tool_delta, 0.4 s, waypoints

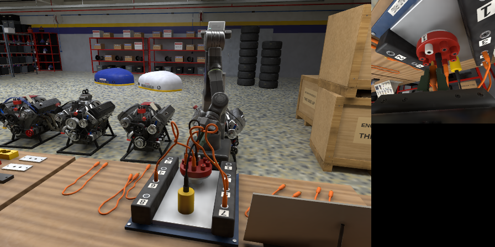R 59 395 992, -45 73 -52, 75 -1 -66, 14. Base. Camera 577, 0 29 96, 100 -1 0

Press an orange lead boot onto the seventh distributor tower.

R473474546501497500486
